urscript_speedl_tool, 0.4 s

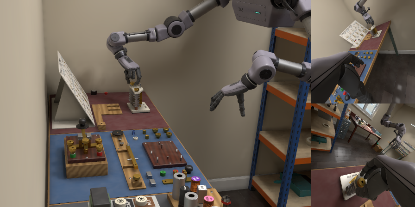R -91 586 1924, 5 100 -3, 85 -5 -53, 32, tips 15 23 125, 23 70 125, 5 70 125, -11 40 66, -27 37 59. L 314 532 1423, -5 100 2, 91 5 -41, 96, tips 15 12 123, 26 -105 124, 5 -106 125, -16 -106 122, -40 -102 103. Base. Camera 721, 2 34 94, 100 -5 0

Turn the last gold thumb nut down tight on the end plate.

speedl(in_tool([-0.001, -0.001, -0.001, 0.00, -0.02, 0.30]), a=5) # right
rq_move(209) # right
set_thumb([0.000, 0.013, 0.000]) # right
set_index([0.000, -0.012, 0.000]) # right
set_middle([0.000, -0.012, 0.000]) # right
set_ring([0.000, 0.000, 0.000]) # right
set_little([0.000, 0.000, 0.000]) # right
speedl(in_tool([0.000, 0.000, 0.000, 0.00, 0.00, 0.00]), a=5) # left
rq_move(0) # left
set_thumb([0.000, 0.000, 0.000]) # left
set_index([0.000, 0.000, 0.000]) # left
set_middle([0.000, 0.000, 0.000]) # left
set_ring([0.000, 0.000, 0.000]) # left
set_little([0.000, 0.000, 0.000]) # left
set_base([0.000, 0.000, 0.000])
